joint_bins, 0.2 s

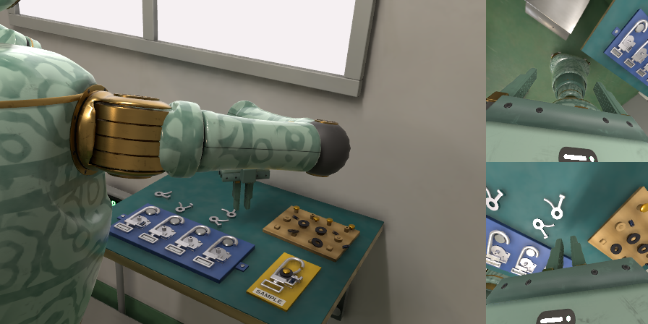R joints 81 58 -86 99 108 -96 44, 486 -321 63, 0 0 -100, 46 -89 0, 15. L joints 128 29 -113 135 126 -79 121, 318 99 199, 0 0 -100, 1 -100 0, 110. Torso joints 304. Camera -477 -493 629, 89 16 -42, 21 -98 6

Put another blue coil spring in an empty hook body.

124 132 136 105 132 128 71 34 128 128 128 128 128 128 128 255 128
